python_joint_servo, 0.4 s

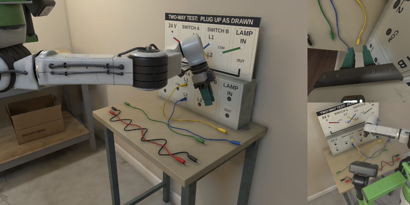R joints 48 89 -94 88 69 -90 106, 962 -178 127, 18 -30 -94, 91 42 4, 26. Torso joints 405. Base. Camera 249 -712 499, 58 71 -40, 77 -63 -2
arm.servo_j([0.833, 1.551, -1.633, 1.535, 1.202, -1.571, 1.857])
arm.gripper.move(0.026)
torso.move(0.405)
base.move(0.000, 0.000, 0.000)

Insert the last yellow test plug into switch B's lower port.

arm.servo_j([0.729, 1.463, -1.663, 1.233, 1.156, -1.558, 2.022])
torso.move(0.408)
